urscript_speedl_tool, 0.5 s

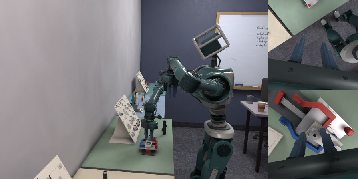R 104 627 1541, -1 100 0, 71 1 -71, 33. L 227 315 1431, 0 100 0, 80 0 60, 36. Base. Camera 703, 0 19 98, 100 -1 0

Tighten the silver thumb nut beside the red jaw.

speedl(in_tool([0.000, 0.001, 0.000, 0.00, 0.00, -0.14]), a=5) # right
rq_move(255) # right
speedl(in_tool([0.000, 0.000, 0.000, 0.00, 0.00, 0.00]), a=5) # left
rq_move(171) # left
set_base([0.000, 0.000, 0.000])
